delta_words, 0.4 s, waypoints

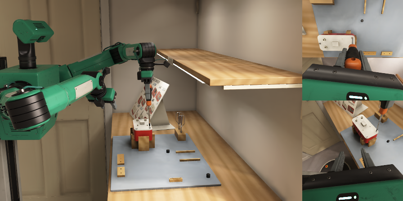R -185 325 1402, 20 64 74, 96 1 -27, 46. L -16 306 1523, 3 100 0, -8 1 -100, 32. Base. Camera 577, 0 21 98, 100 1 0

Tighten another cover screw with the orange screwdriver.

R right 0 L right 2 tipnear 2 ccw 52 close 10 B500500500
